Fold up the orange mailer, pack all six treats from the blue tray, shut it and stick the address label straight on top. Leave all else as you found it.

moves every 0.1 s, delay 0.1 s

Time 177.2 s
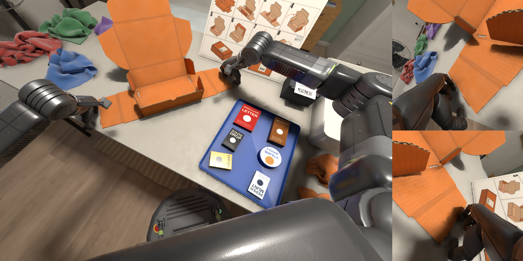C562 R542616380523597503445510583027t516518607i516575607m506544574r490540566l479539560e602560305 L408616322482597486520490403027t516483607i516424607m506456575r490460566l478461560e373578243

L505500501
L503500500
Li500498501
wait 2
R497501498497499505500i500502501e501498500 L502501501501501495500
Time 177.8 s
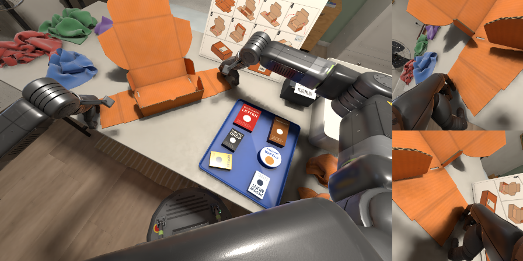C562 R541616379523597503445510583027t516518607i516576608m506544574r490540566l479539560e601560305 L409615323482597486521490403027t516483607i516424608m506456575r490460566l478461560e374579245

R497501498495499510500 L502501501504501490500i500497500
R497501497494499513500 L502502500505501486500
R497501497493499515500i500503500 L502501500506501484500
R497501498492499516500 L502501500506501483500
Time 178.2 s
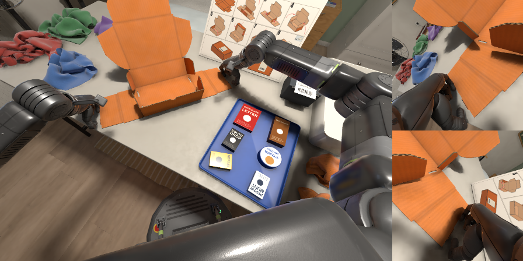C562 R540616379512599498444508583027t516518607i516576608m506544574r490540566l479539560e603560304 L409615324493599490520492402027t516483607i516424607m506456575r490460566l478461560e372579240

R497501498492499516500 L502501500507501483500
R497499498493499516500 L503499499507501484500
R496498497493499516500 L504497499507501484500
R496495497494498517500i500501501 L504495500507501483500e494492482
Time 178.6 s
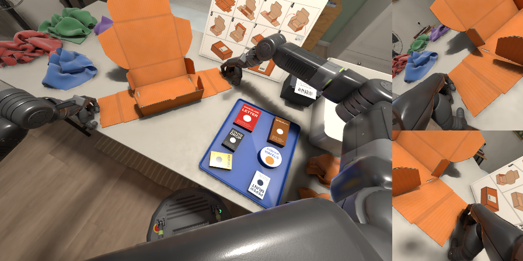C562 R540616379492599489443505582027t516518607i516577607m506544574r490540566l479539560e605563302 L409616324513599499519496402027t516483607i516424607m506456575r490460566l478461560e369578230

R495492497493498517500 L505492500507501483500i500498501
R493489497493498517500 L506489500507501483500
R492487496494498516500 L507486501507502484500
R490485495494498515500 L509485502507502485500i500499501
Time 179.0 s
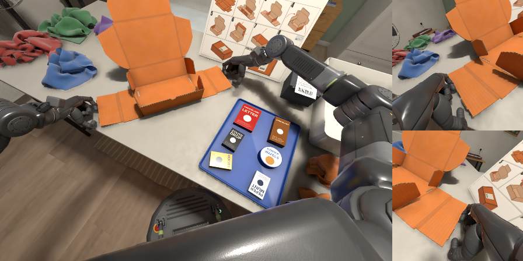C562 R540613378467592479443499582027t516518607i516577607m506544574r490540566l479539560e605566300 L410613324537592509519502402028t516483607i516423607m506456575r490460566l478461560e367574222

R488485494495498512500 L512484503506501487500
R484485492i500501502 L516484504
R480484490e500492502 L520484505500502498500
R477485488500498497500 L523485506498502503500
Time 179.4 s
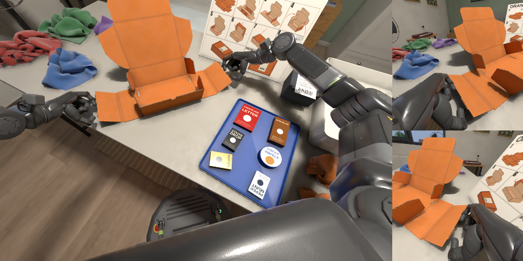C562 R537608378453585474444494583027t516518607i516576606m506544574r490540566l479539560e605567300 L412607325551584516520506402028t516483607i516424607m506456575r490460566l478461560e366573220

R476488488501498494500i499502503 L525487507497502506500
R476491487503498490500 L526490508495501509500i499498503
R475494487504499488500i499503504 L526493508494501510500
R475498487504499487500 L526497508494501512500i499499504
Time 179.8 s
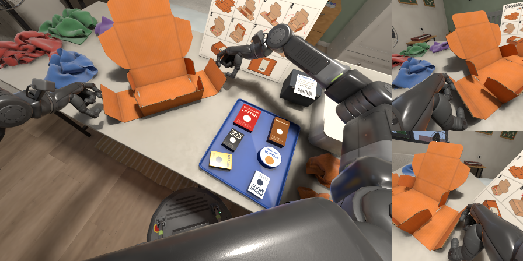C562 R528600374459588477443495582027t516518607i516576606m506544574r490540566l479539560e605563301 L421600329545588514519505402028t516483607i516423606m506456575r490460566l478461560e369576230

R474501487504499487500 L527500509493501513500
R475505488504499486500i499503503 L527505509493501513500
R477507489504499487500 L524508508493501512500
R486506492502500491500i499503502 L515507504495500508500i500500502
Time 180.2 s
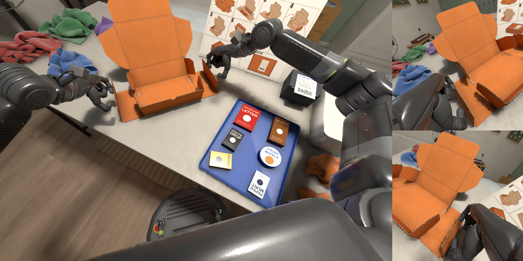C562 R519599370474595483442499582027t516518607i516576608m506544574r490540566l479539560e602559305 L430599333530595507518501402028t516483607i516423608m506456575r490460566l478461560e374579246

R495504496
hold
hold
Ri500501500 Li499500500
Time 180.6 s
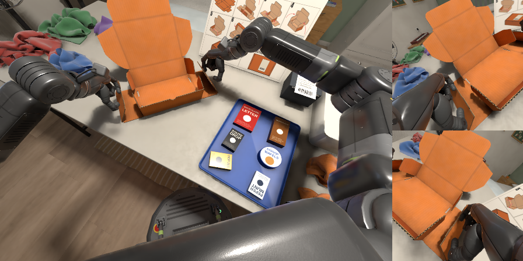C562 R516601368482597485442502582028t516518607i516578609m506544574r490540566l479539560e599558306 L434600334524597504518499402028t516483607i516423609m506456575r490460566l478461560e377579251

Ri500500499
Li499501500
Ri500499499
Ri500499499 Li500501499
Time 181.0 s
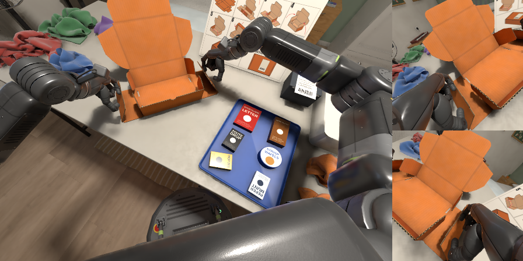C562 R516601368482597485442502582028t516518607i516578609m506544574r490540566l479539560e600558306 L434601334524597503518498402028t516483607i516423609m506456575r490460566l478461560e378579251

hold
Ri500499499
hold
Ri500499500
R502499500 L498499498i500500499
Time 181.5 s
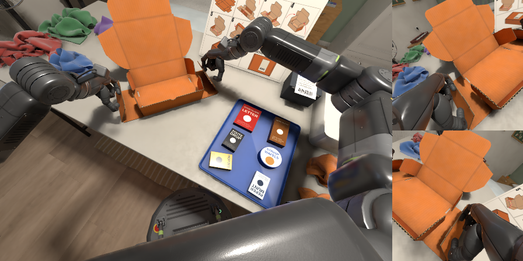C562 R516601368482597485442502582027t516518607i516577607m506544574r490540566l479539560e600558306 L434601333524597503518498402027t516483607i516424608m506456575r490460566l478461560e378579251

R514497505500500502500 L487497493501500498500
R527495510499500505500 L474495488502500496500
R535499513498500505500e512500491 L466499485502500495500i500499500
R534507513498500504500 L466506485502500496500
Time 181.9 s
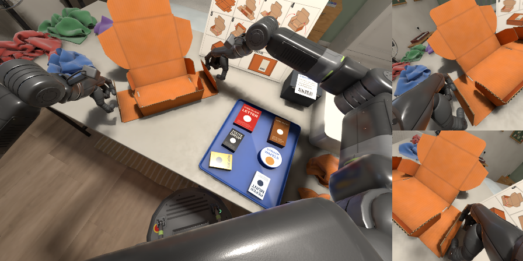C562 R521600370479596484442501582027t516518607i516576607m506544574r490540566l479539560e602558304 L429600331526596504518499402027t516483607i516424607m506456575r490460566l478461560e374578245

R531514513 L468515486
R527518511 L472518488i500500501
R517513507 L483513493
R507505502 L494504497
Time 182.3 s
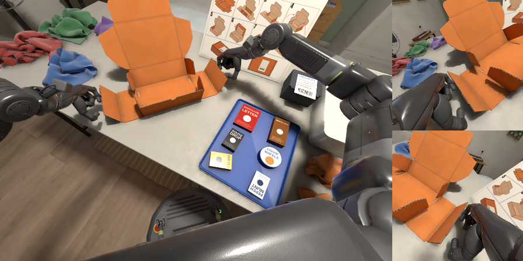C562 R533605376475595482442500582027t516518607i516576608m506544574r490540566l479539560e605560301 L416605326530595506518500402028t516483607i516423607m506456575r490460566l478461560e369575231

hold
hold
hold
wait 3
R500476499t499494505i499505505 L500477499t499505505i499495505
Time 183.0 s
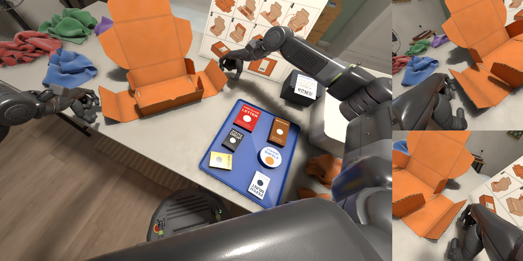C562 R535606376476595483442500582027t516518607i516576608m506544574r490540566l479539560e606561301 L414606326530595506518500402028t516483607i516424608m506456575r490460566l478461560e368575229

R500455499500499500500t499494506i499506506 L502457500500501500500t499510512i499489513
R500446500502498500500i499505506 L507453502501503502500t499511513i499493512
R499457498503496500500t500497502i500502502e499484503 L515466506500507504500t500507509
R497474499506492501500t500499501 L524480512501511507500t499502504i500498503
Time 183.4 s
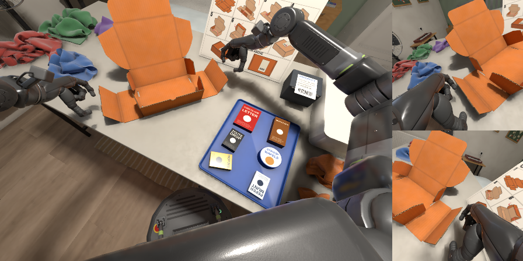C562 R535593377476596483441499581036t515512612i515582614m506544574r490540566l479539560e606556302 L415593326529596506516501401042t515492618i515414620m506456575r490460566l478461560e368572233

R497489499510488501500 L532490516502514509500t499500501e513501538
R496498499512486501500 L537496517502515511500t500501500
R496498499513485501500 L536496517502515511500t501501500
R496497499513485502500 L536495517502516510500
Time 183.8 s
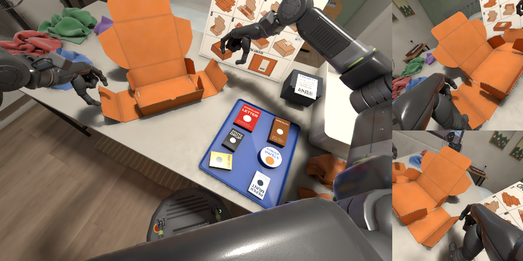C562 R534586376477597492430489571037t515511613i515583614m506544574r490540566l479539560e606555301 L427588332518598503498503400045t514494621i515412623m506456575r490460566l478461560e373572248

R496498498513486502500 L535495516502516510500
R496498498513486502500 L535496516503515510500t499500500
R496498498513485501500 L535496516503515510500t498500500
R496498499512485501500 L536496516502516510500
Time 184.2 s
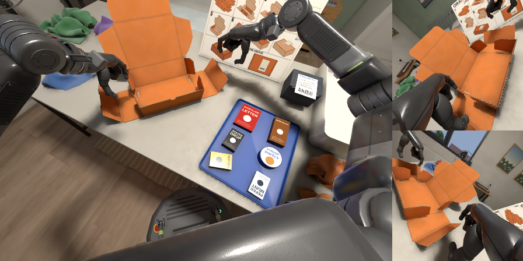C562 R532585377475597505418476551037t515511613i515583614m506544574r490540566l479539560e607558300 L441587339504600503475504403046t515495621i515412623m506456575r490460566l478461560e382571263

R496498499512485502500 L535496517502516511500
R496499499513486502500 L534498516503515510500
R496498498513486502500e497505501 L530503514503513509500
R495498498513485501500 L519518508502508505500
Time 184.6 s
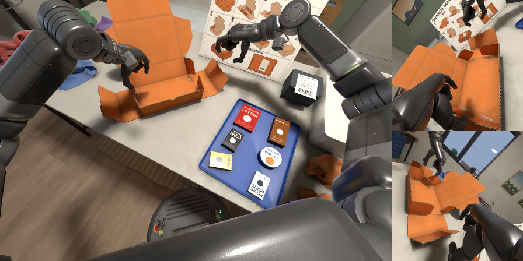C562 R530585377471594516410467528037t515511613i515583614m506544574r490540566l479539560e606561300 L455586346490599507454501411045t513494621i515412623m506456575r490460566l478461560e392568275

R495498498513485501500 L506534502
R495499498513485501500 L499545498
R495498499513485501500 L498543498
R496499499512485501500 L500536498e498515492
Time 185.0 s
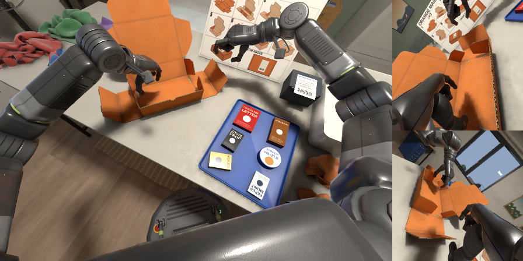C562 R528585377465590527407463502037t515511613i515583614m506544574r490540566l479539560e604564301 L459598349486599509448500415045t513494621i515412623m506456575r490460566l478461560e396574276

R497499499511487501500 L499528499
R498498499508491501500 L499524499
L499522499
L499514499500501500500
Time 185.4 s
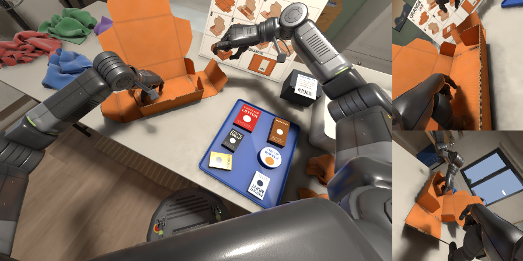C562 R527585378458584533409463480037t515511613i515583614m506544574r490540566l479539560e602566302 L459611349486599509448500415045t513494621i515412623m506456575r490460566l478461560e395579273

Lt501499500
L498512499t501499500i501501500
hold
Lt501498500
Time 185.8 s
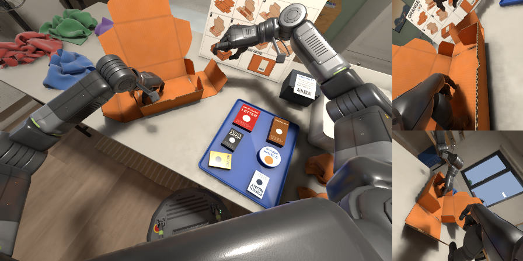C562 R527585378457584533410463479037t515511613i515583614m506544574r490540566l479539560e601567303 L460612350486598510447501415046t513495621i514412622m506456575r490460566l478461560e396580274

hold
Li502500500
R499498501 Lt501497500
Li502501500
Lt500496499
hold
Lt499495499
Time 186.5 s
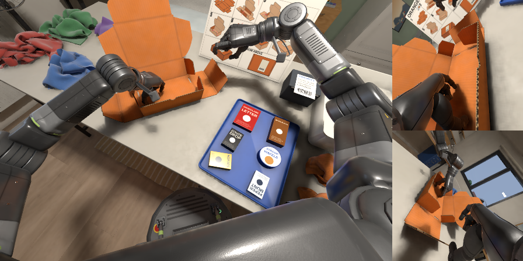C562 R527584378458584533410463479037t515511613i515583614m506544574r490540566l479539560e601566303 L460612350485598509448500415046t513495621i515411621m506456575r490460566l478461560e396580274

Lt498494499i502502501
Rt500499501i500501502 Lt498493499
Rt500495506i499506507
Rt501488510i499515510 Lt500495499i502502501
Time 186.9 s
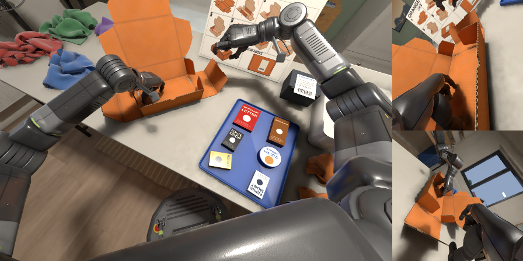C562 R527584378458584533410463479037t515511613i515583615m506544574r490540566l479539560e601566304 L460612350486598510448501415043t511492620i515411621m506456575r490460566l478461560e396580274

Rt500482509i500519507
Rt498484504i501515502 Li502503502
Rt500490500
Rt500495499
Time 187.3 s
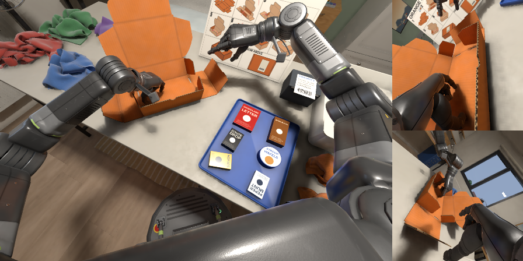C562 R527584378458584533410463479066t515493624i514604624m506544574r490540566l479539560e601566303 L460612350486598511447502415039t510488619i515412622m506456575r490460566l478461560e395580273

R499499500
Lt500501500i502500501
R499505500t500510502i500495502
R499514500t500512502i500489502
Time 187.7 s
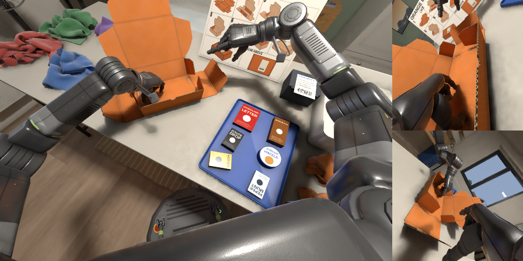C562 R527584379458584533410463479072t515488623i515606624m506544574r490540566l479539560e601566303 L460612350487598512447503415038t511488619i515413622m506456575r490460566l478461560e395581273

R499522500t500510501i500489502
R499524499t500509499i500488500e501507497 Lt500502501
R499524499t500508499i500490499 Li502499501
R499522499t500510500i500490500
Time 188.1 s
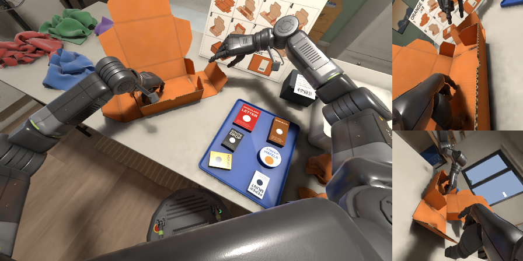C562 R527593378457584533410463479049t515503624i515590626m506544574r490540566l479539560e601569302 L460612350487598512447503415038t511488619i515413622m506456575r490460566l478461560e395581273

R496518499500500499500t500512500i500489500
R494510498500501498500t500509500i500493500m500500499r500500499l500500499 Lt500503501i502498501
R492504497500501498500t500499500i500499500m501500500r500501500
R492503496500501498500t500502500i500498500m500500501r500501500 Lt500504500
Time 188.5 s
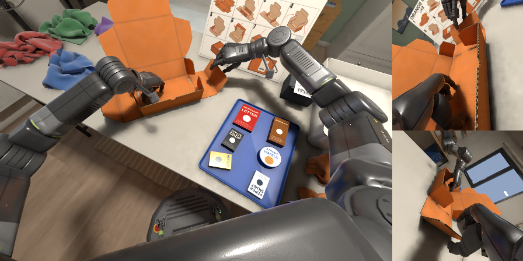C562 R525600378459585534409464480032t515514624i515579625m506544574r490540566l479539559e600572302 L460612350487598512447503415038t511488620i515413622m506456575r490460566l478461560e395580273

R492503497500501498500t501507499i501490499m500500499r500500499 Li503497500
R493503497500501498500t501520497i502479496m500500497r500500497l501500498 Lt500505500
R494502497500501498500t500501500i500501500m500499500r500499500l500500501
Rm500500502 Lt500503501i502497501
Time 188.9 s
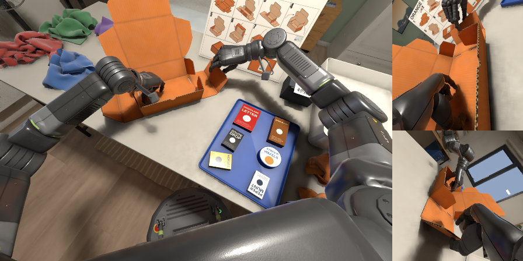C562 R523601377462586534408466481015t516525623i516565623m506544572r490541564l479539558e600572302 L460612350487598512448503415039t511489619i516413622m506456575r490460566l478461560e395580273

Rt499490502m500500502r500500502
hold
Rt500498500 Li502496501
hold
Li501496501
Lt499503500
R499500500
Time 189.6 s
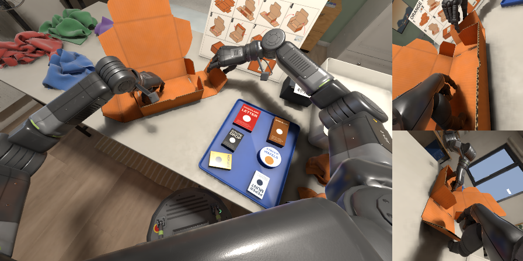C562 R523602377463586534407467481030t515515624i515577625m506543574r490540566l478539560e601572302 L460612350487598512447503415039t510489619i515413622m506456575r490460566l478461560e395580273

Lt500504500
Lt500503500i502495500
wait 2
Rt500506500i500495500
Lt500502500
Ri500495500
Rt500504500i500495500 Li501495501
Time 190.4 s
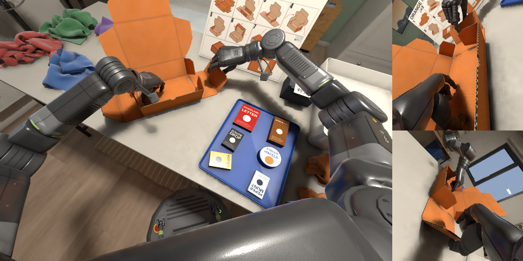C562 R522602377463586534407467481024t515519624i515574625m506543574r490540566l478539560e600572302 L460612350487598512447503415040t510489619i515412622m506456575r490460566l478461560e395581273

Rt500504500
Rt500504500i500495500 Lt501501500
Rt500504500i500495500
Rt500505500i500495500 Lt502501500
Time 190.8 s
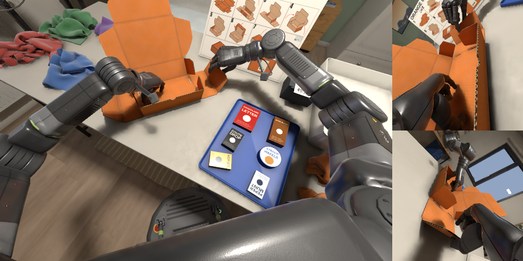C562 R522602377463586534407467481017t515524625i515569625m506543574r490540566l478539560e600572302 L460612350487598512447503415040t510489619i515412622m506456575r490460566l478461560e395581273

Rt500502500i500495500
Rt500499500i500495500 Lt503501500
Ri500495500 Li502495502
Ri500495500
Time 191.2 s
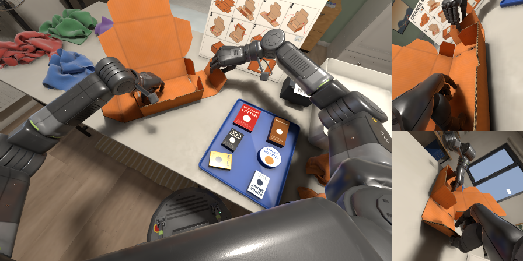C562 R522602377463586534407467481012t515526625i516563626m506543574r490540566l478539560e601572302 L460612350487598512447504415040t511489618i515412622m506456575r490460566l478461560e395581273

Ri500495500 Lt502501500
Ri501495500 Lt502502502
R500500500i501494500 Lt502503502
Ri501494500 Lt501503502i502494500
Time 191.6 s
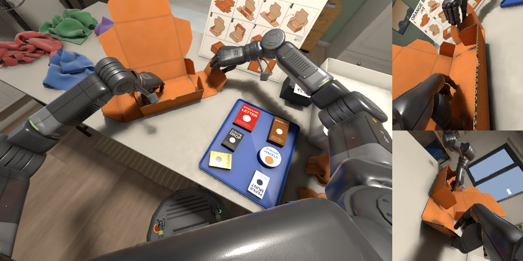C562 R522602377463586534407467481010t515525625i516556626m506543574r490540566l478539560e601572302 L460612350487598513447504415041t514490619i515412623m506456575r490460566l478461560e395581273

Rt501507499i501495498l501500499 L499512498
Rt501518496i502486494m500500497r500500498l501500498 Lt500505501
Rt500503500i500498500m499500500r499500500l501500500 Lt500506501i501494499
Rt501510497i502492496m500500499r500500499l500500499
